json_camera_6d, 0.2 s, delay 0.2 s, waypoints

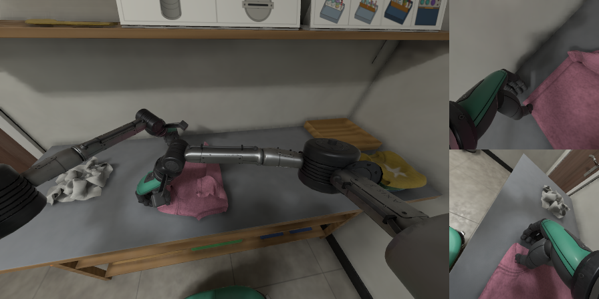R -210 169 480, 4 73 68, -100 3 3, 35, tips 15 22 124, 21 72 125, 4 72 125, -12 72 122, -27 74 109. L -230 -12 684, -3 76 65, -1 65 -76, 35, tips 15 -22 124, 21 -72 125, 4 -72 125, -13 -72 121, -28 -74 109. Base. Head -9 34. Camera 1281, 2 -73 -68
{"right": {"position": [-0.210, 0.169, 0.480], "rotation": [-0.009, 0.679, -0.734, -0.999, 0.025, 0.035], "gripper": 0.035, "thumb": [0.015, 0.022, 0.124], "index": [0.021, 0.072, 0.125], "middle": [0.004, 0.072, 0.125], "ring": [-0.012, 0.072, 0.122], "little": [-0.027, 0.074, 0.109]}, "left": {"position": [-0.230, -0.012, 0.684], "rotation": [1.000, 0.027, 0.016, -0.006, 0.649, -0.761], "gripper": 0.035, "thumb": [0.015, -0.022, 0.124], "index": [0.021, -0.072, 0.125], "middle": [0.004, -0.072, 0.125], "ring": [-0.013, -0.072, 0.121], "little": [-0.028, -0.074, 0.109]}, "base": [0.000, 0.000, 0.000], "head": [-0.151, 0.600]}

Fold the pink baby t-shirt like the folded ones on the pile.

{"right": {"position": [-0.210, 0.168, 0.480], "rotation": [-0.009, 0.677, -0.736, -0.999, 0.022, 0.032], "gripper": 0.035, "thumb": [0.015, 0.022, 0.124], "index": [0.021, 0.072, 0.125], "middle": [0.004, 0.072, 0.125], "ring": [-0.012, 0.072, 0.122], "little": [-0.027, 0.074, 0.109]}, "left": {"position": [-0.231, -0.011, 0.684], "rotation": [1.000, 0.027, 0.005, -0.013, 0.649, -0.760], "gripper": 0.035, "thumb": [0.015, -0.022, 0.124], "index": [0.021, -0.072, 0.125], "middle": [0.004, -0.072, 0.125], "ring": [-0.012, -0.072, 0.121], "little": [-0.028, -0.074, 0.109]}, "base": [0.000, 0.000, -0.001], "head": [-0.154, 0.600]}
